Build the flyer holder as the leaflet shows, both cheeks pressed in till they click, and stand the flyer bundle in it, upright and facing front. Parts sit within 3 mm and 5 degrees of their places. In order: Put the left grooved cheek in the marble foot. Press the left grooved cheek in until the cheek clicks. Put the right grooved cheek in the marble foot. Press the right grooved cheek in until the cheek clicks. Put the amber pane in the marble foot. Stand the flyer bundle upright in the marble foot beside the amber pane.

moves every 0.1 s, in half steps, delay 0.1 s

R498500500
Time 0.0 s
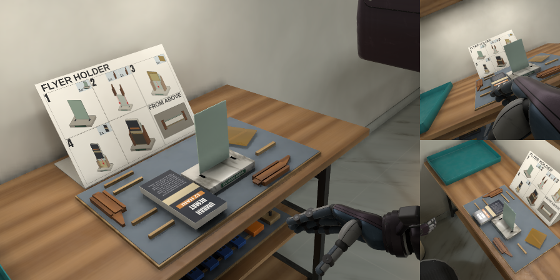C530 R526617368412543481476494597081t513490603i518589604m503590605r489590602l476588586e622569376

B501499503
B503496511
B507492522
B511488533
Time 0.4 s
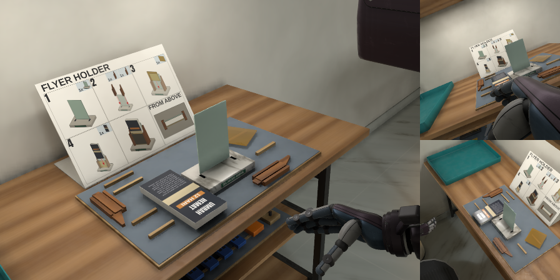C530 R525617367412543479474494596081t513490603i518589604m503590605r489590602l476588586e622569378

B515485544
B518482553
B521479562
B523476570
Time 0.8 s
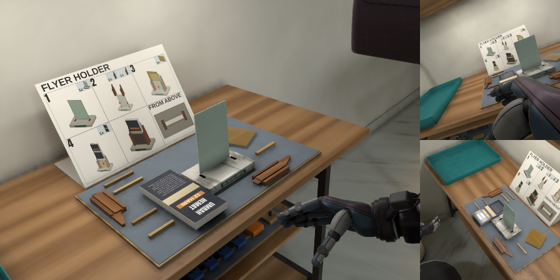C530 R523617372416543468462494592081t513490603i518589604m503590605r489590602l476588586e618569392

B525475575
B527473580
B529472583
B529471585
